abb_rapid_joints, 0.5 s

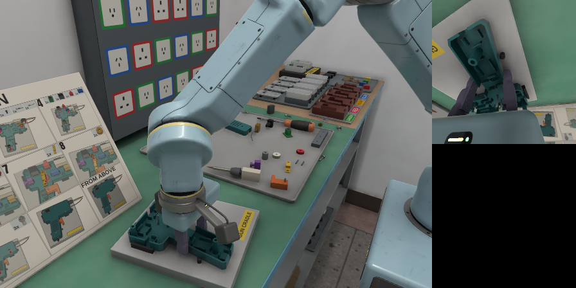R joints -39 42 9 97 -21 49 37, 441 387 35, -1 1 -100, -3 100 1, 45. Torso joints 411. Base. Camera 200 674 414, 48 -75 -46, -84 -55 1
MoveAbsJ [-39.4,41.7,8.7,96.5,-20.7,49.3,37.3], vmax, fine, tool0;
g_MoveTo 45.1;
Set_torso [411.5];
Set_base [0.0,0.0,0.0];

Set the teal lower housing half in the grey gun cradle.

MoveAbsJ [-39.5,41.9,8.6,96.5,-20.8,49.0,37.5], vmax, fine, tool0;
g_MoveTo 60.1;
